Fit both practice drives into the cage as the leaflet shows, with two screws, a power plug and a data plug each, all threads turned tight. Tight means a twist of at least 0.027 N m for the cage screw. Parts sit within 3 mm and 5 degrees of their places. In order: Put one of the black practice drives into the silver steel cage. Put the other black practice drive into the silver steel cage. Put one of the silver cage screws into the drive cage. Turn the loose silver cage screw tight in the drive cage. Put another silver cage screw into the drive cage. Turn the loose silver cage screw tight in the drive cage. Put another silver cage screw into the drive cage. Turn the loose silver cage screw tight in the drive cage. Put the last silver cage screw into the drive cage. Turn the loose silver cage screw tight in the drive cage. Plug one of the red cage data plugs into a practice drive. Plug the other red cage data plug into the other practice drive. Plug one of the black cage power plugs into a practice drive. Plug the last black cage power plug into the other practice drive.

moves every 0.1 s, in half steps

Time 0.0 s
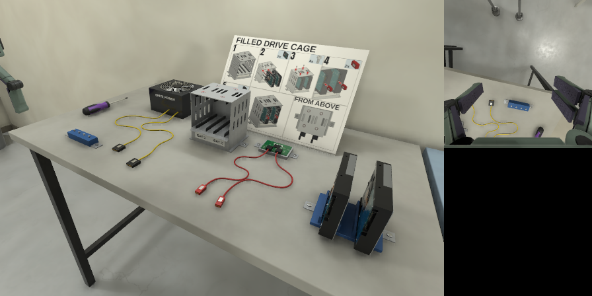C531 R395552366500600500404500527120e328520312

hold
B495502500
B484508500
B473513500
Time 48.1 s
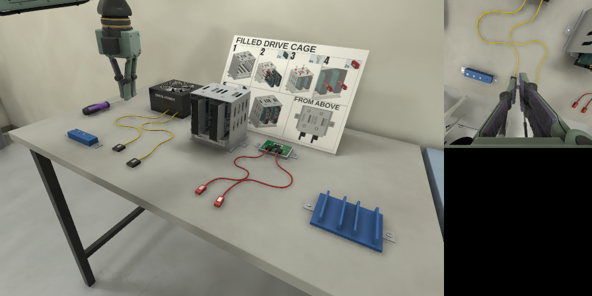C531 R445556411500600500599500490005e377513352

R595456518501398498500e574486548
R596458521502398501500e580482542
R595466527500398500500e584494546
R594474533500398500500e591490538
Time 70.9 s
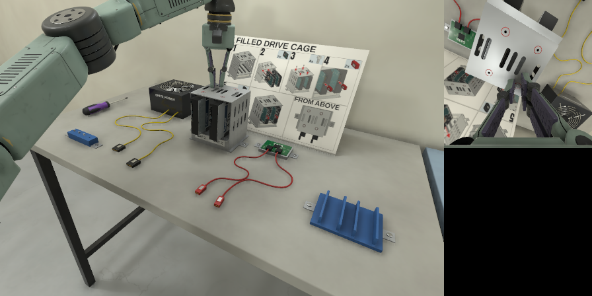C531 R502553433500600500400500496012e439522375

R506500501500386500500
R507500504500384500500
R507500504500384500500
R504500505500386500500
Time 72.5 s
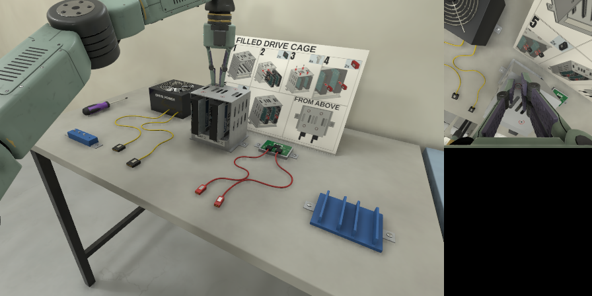C531 R502553436500600500599500515012e443518373

R496512498500422500500
R498514499500454500500
R500514500
hold
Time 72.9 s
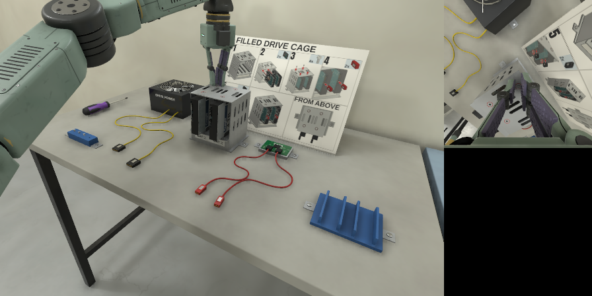C531 R501553436500600500591500542011e442518373

hold
R502514501500500500495
hold
hold
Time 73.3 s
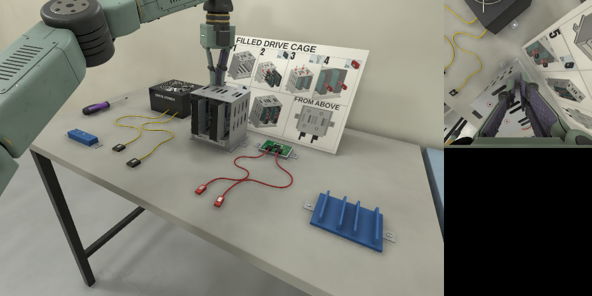C531 R501554436500600501591499542008e441518373

hold
hold
hold
R502512501499518502500
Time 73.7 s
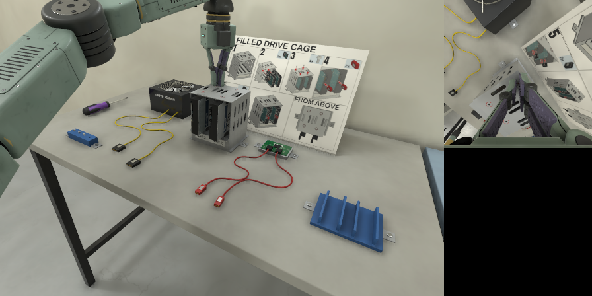C531 R501554436500600501591499542005e441518373

R504512502499548502500
R506512501499580502500
R506512501500606500500
R507512499500622500500
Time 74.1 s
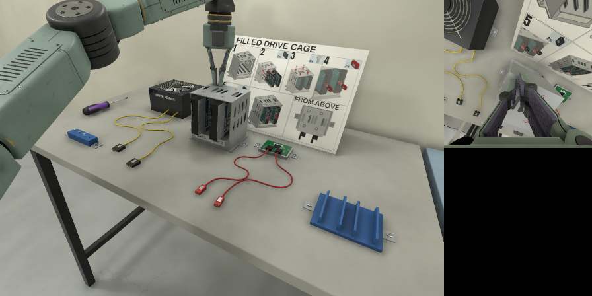C531 R502554436500600500599500485005e443519373

R508512498500628500500
R506512497499628502500
R505512496499626502500
R505512496500628500500
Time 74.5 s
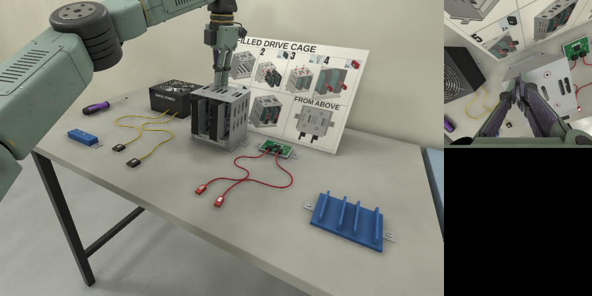C531 R503554436500600500550500414005e444520373

R503512495500626500500
R501512494500624500500
R498514495499628502500
R498512495499626502500
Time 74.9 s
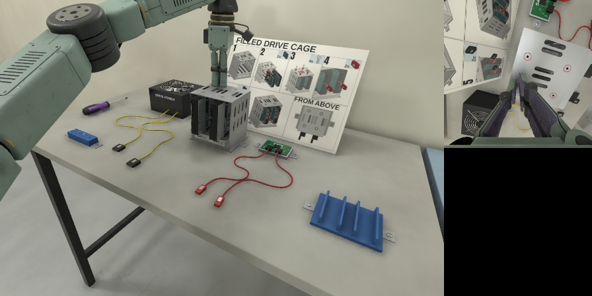C531 R504554434500600501466500406005e442521374

R496512495498624499500
R495512497498616499500
R496512498499600502500
R497512501499568502500
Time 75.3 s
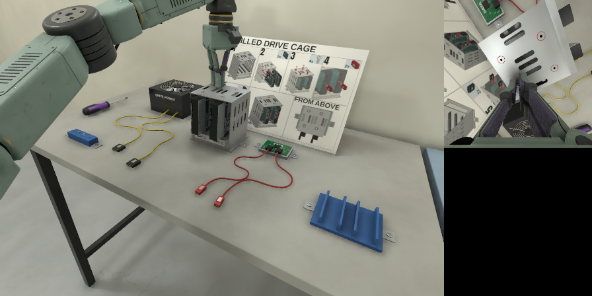C531 R503554433500600501411500454004e440521374

R499512502500534500500
R499514502498512499500
hold
hold
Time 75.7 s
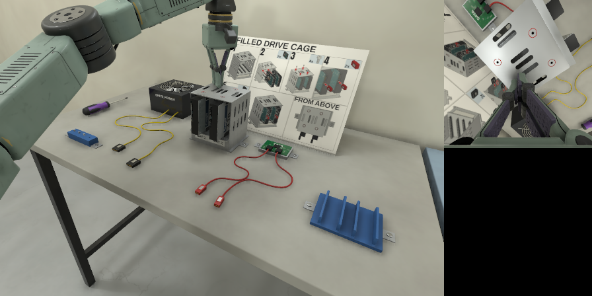C531 R503553433501600500408501462000e440521374

R499510502499502502506
R499504502
R501498503
R502494501
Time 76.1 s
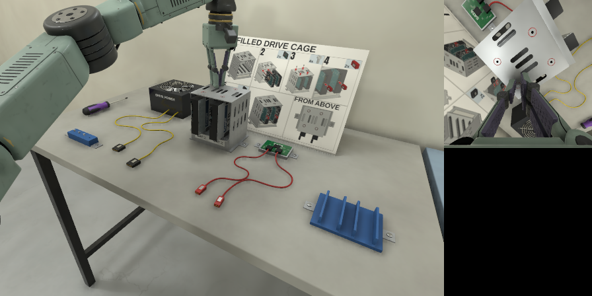C531 R503553433500600500407500462012e441521374

hold
R500496500
hold
R500500500
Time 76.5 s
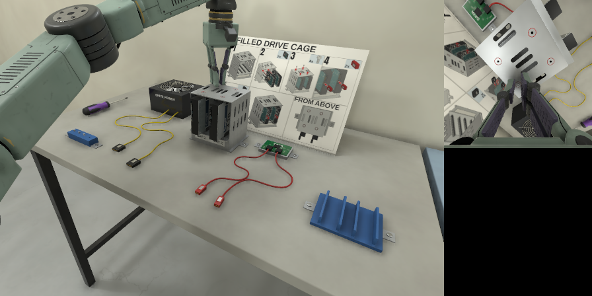C531 R503552433500600500407500463012e441521374

R500500500500494500500
R502506501500468500500
R502512501500446500500
R503520499500458500500
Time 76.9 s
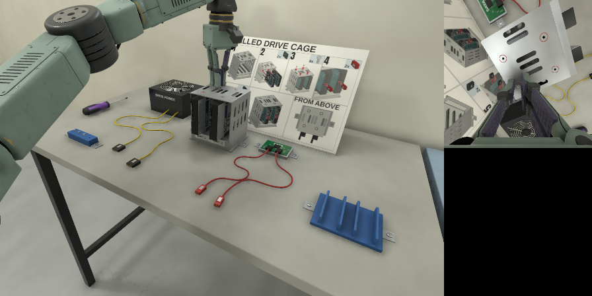C531 R503553433500600500419500441012e441521374

R500522500500482500500
R502522501
R502522501
hold
hold
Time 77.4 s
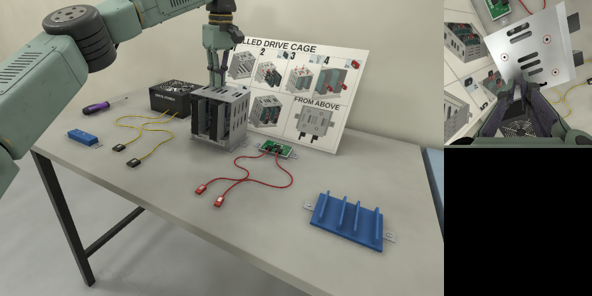C531 R503554433500600500421500438011e440521374

R502522501500500500495
hold
hold
R504522502
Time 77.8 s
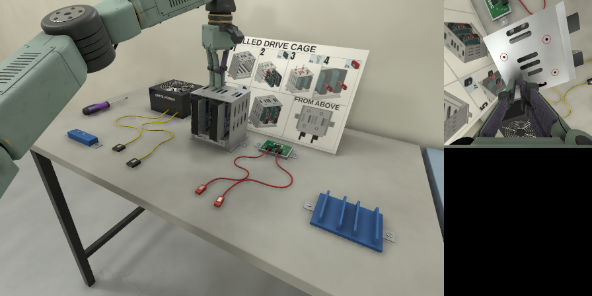C531 R502554433500600501422501438008e440521374

hold
hold
R500522500499510502500
R500522500497528501500
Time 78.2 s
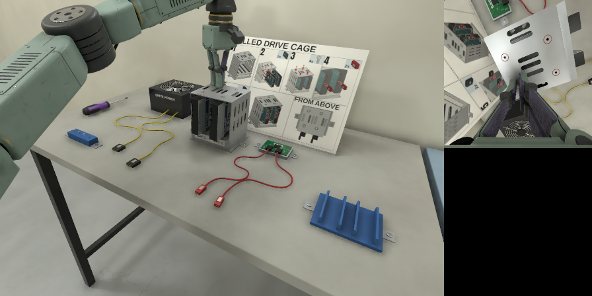C531 R503554433500600501420501440005e440521374

R498522499497548501500
R498522499499564502500
R497522501499566502500
R497524501497558501500
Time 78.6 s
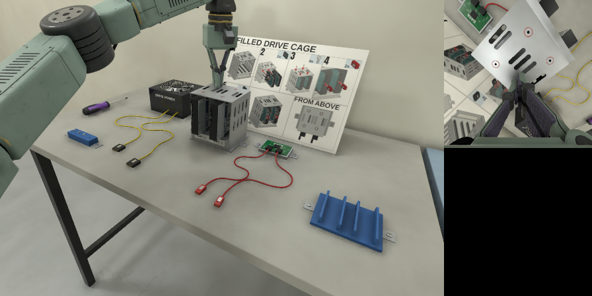C531 R502553433500600502403501474000e439522375

R497524501497542501500
R499524502
hold
hold
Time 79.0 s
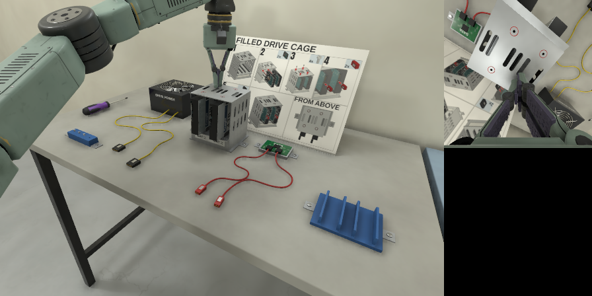C531 R502553433501600502400501492000e438522375

R501514503496502503506
R499504502
R499498502497502501500
R499494502
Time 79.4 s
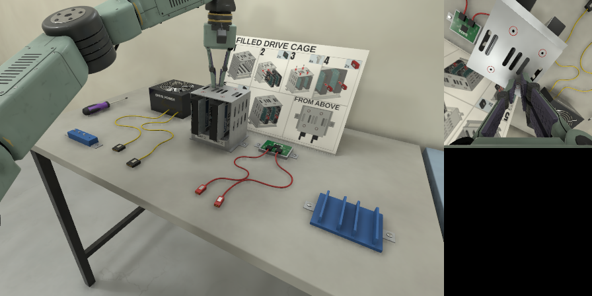C531 R502553433500600500400500492012e440522374

R502492501
hold
hold
hold
hold
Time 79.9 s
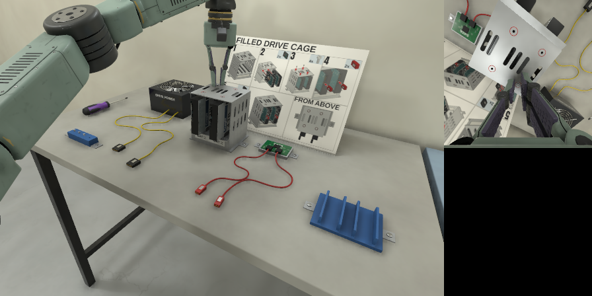C531 R502552433500600500400500493012e441521374

R476484489500484500500
R449470477500466500500
R417474464500454500500
R398490453500450500500
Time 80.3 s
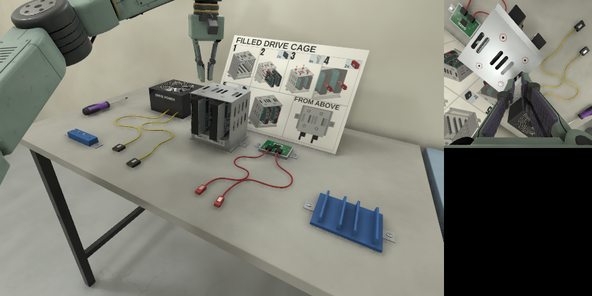C531 R490548428500600501405500469012e429519374

R384500450498448499500
R384502450498448499500
R386510454497448501500
R388518459497448501500
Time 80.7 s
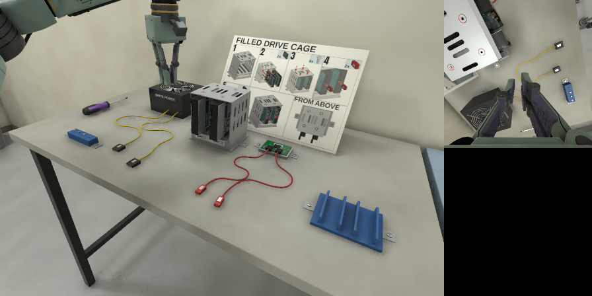C531 R467549418500600501422501437012e401518368

R388528468497450501500
R386538474497450501500
R386548479497448501500
R387554481498448499500
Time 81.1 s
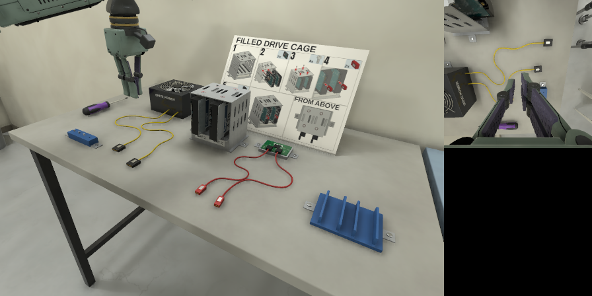C531 R444558413500600501450501413012e380521358

R388558484498448499500
R390556485497448501500
R387558486499448502500
R393556487500452500500
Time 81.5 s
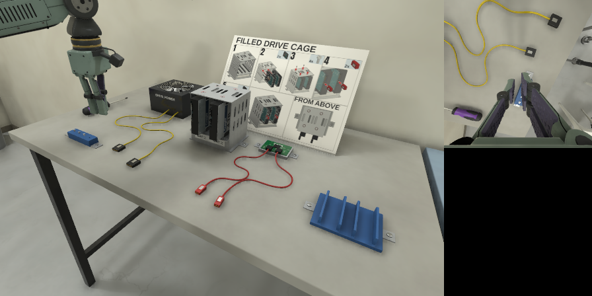C531 R421570410500600500485500401012e364526345

R414552490500460500500
R442548493499472502500
R471540495499486502500
R490532497
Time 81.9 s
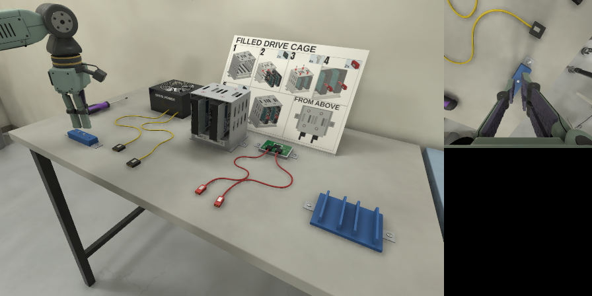C531 R410579408500600500502500400012e356531337

R500518500
hold
hold
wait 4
R498500499
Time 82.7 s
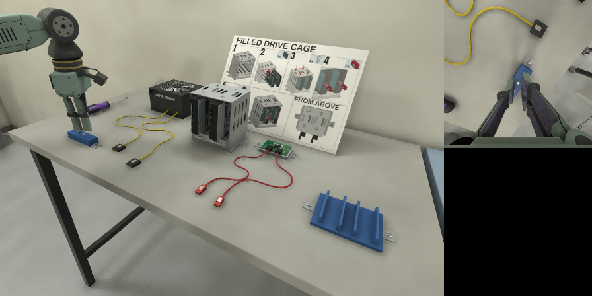C531 R410580408500600500502500400012e356532337

hold
hold
hold
R500504500
R500510500
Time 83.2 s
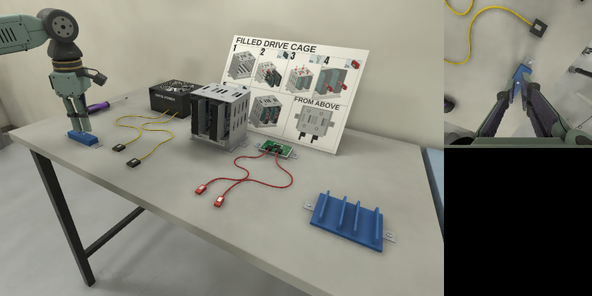C531 R410581408500600500502500400012e356532337

R500520500
R500524500
R500522500500498500500
R500514500
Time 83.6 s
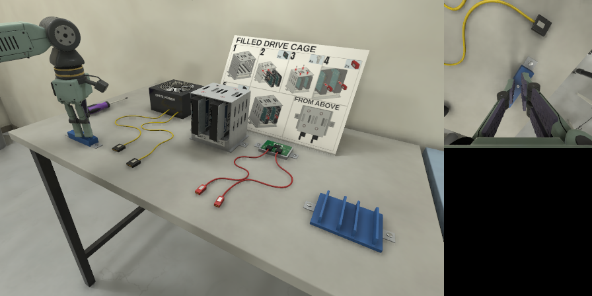C531 R410585408500600500503500400012e355534337

R500508500
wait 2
R500502500500500500495
hold
R500502500500500500495
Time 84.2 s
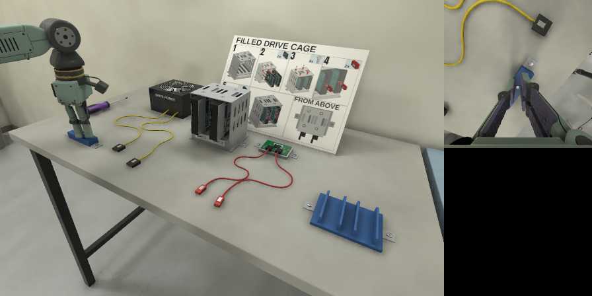C531 R410586408500600500503500400006e355534337

hold
R500496500
R500488500
R500482500
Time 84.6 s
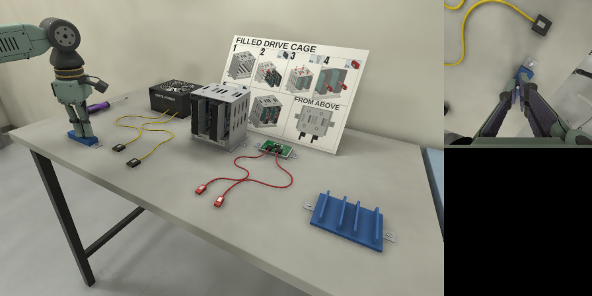C531 R410585408500600500503500400005e355534337

R500480500
R502484501
hold
hold
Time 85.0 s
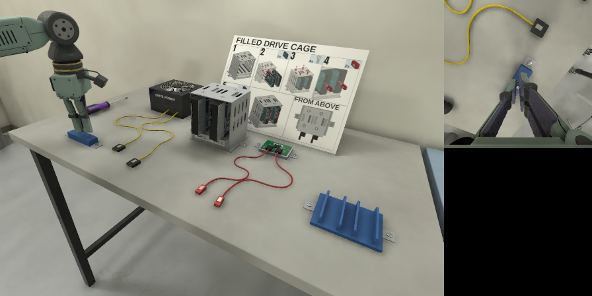C531 R410582408500600500503500400005e356533337

hold
R500478500500478500500
R504454502500452500500
R523436504500424500500
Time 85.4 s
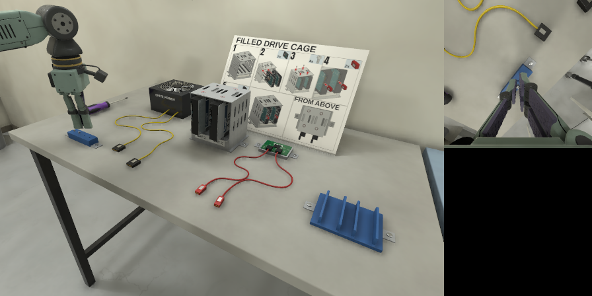C531 R410577408500600500518500402005e356529337

R547434505500406500500
R573440508500398500500
R589448512500396500500e556446540
R595454514500396500500e559460546
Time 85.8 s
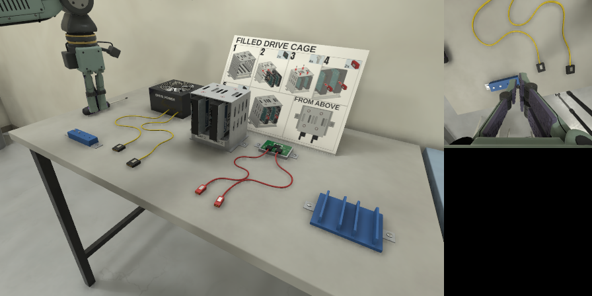C531 R424565410500600500577500437005e366517343

R593456513500396500500e558476548
R593456513500396500500e561480547
R593456513500396500500e564488549
R596456512500396500500e568486547
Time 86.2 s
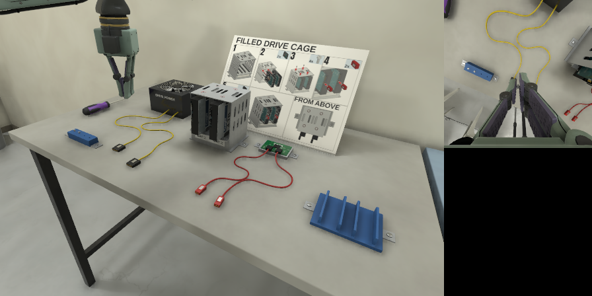C531 R444555413500600499600500506005e379512353

R594458511500396500500e572488544
R598462513502394501500e579484539
R598470513502396501500e580492537
R599480511502398501500e581488531
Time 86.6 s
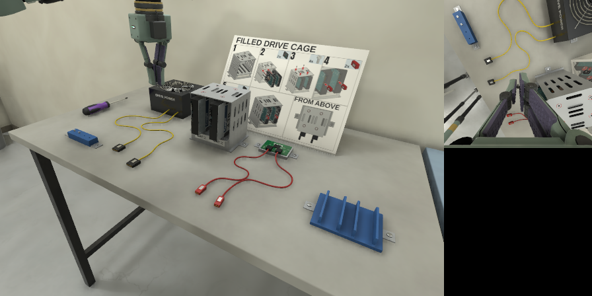C531 R464548415499600499569501572005e395510362

R602488510501396498500e584498535
R604496509501394498500e587498529
R598502508501402498500e585494519
R574510506502428501500e563494510
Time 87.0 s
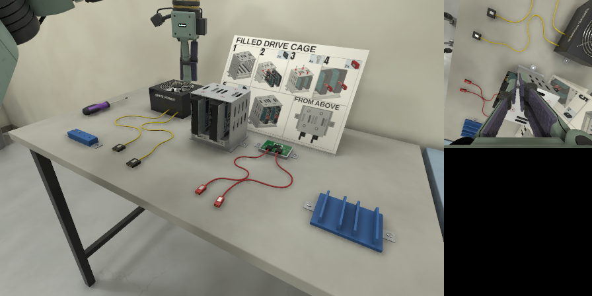C531 R485546417500600499503501600005e413509367

R544518503502456501500
R517524502501480498500
R504524502501492498500
R499516502
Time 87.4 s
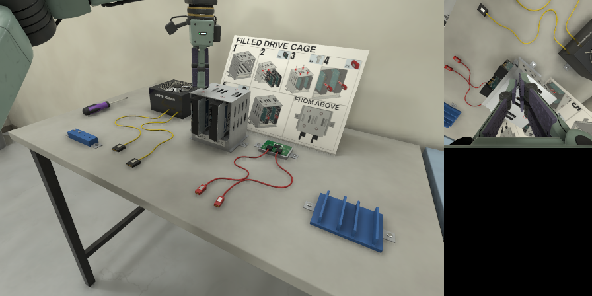C531 R491550418500600500482500598005e418509369

R500506500
hold
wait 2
R500502500
R501504503
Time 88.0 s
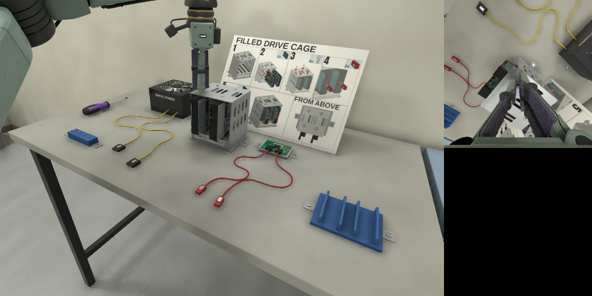C531 R491551418500600500482500598005e417510369

R501504503
hold
hold
R501502498
hold
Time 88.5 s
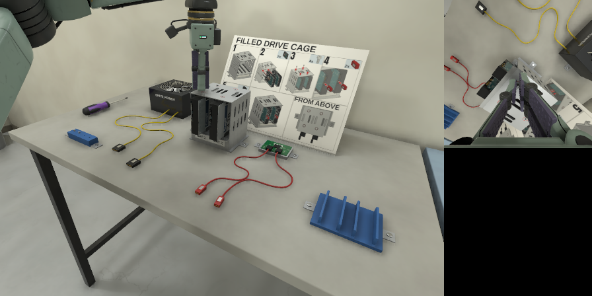C531 R491552418500600500482500598005e417510369

R498504499
R498504499
R500506500
R500506500
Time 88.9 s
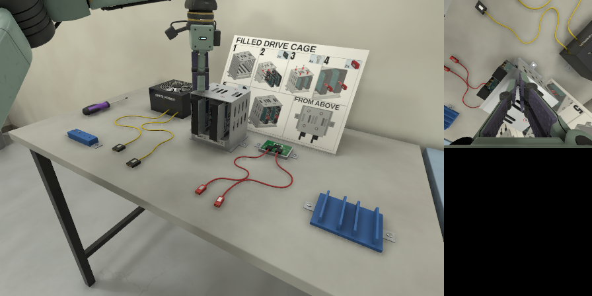C531 R491552418500600500482500598005e417510369

hold
hold
R500504500
R500500500
R500496500
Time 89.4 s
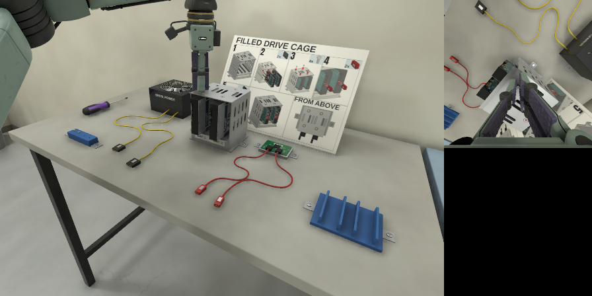C531 R491552418500600500482500598005e417510369

R500494500
hold
hold
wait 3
R502500501
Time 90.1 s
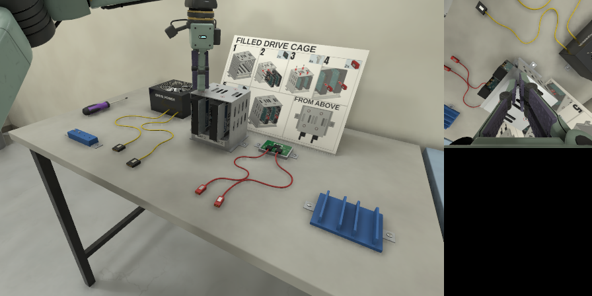C531 R491552418500600500482500598005e417510369

R502502501
hold
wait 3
R499502502
hold
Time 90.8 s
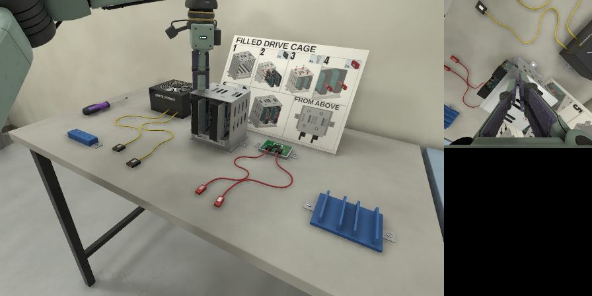C531 R491552418500600500482500598005e417510369

R500504500
R500506500
R500506500
R500504500
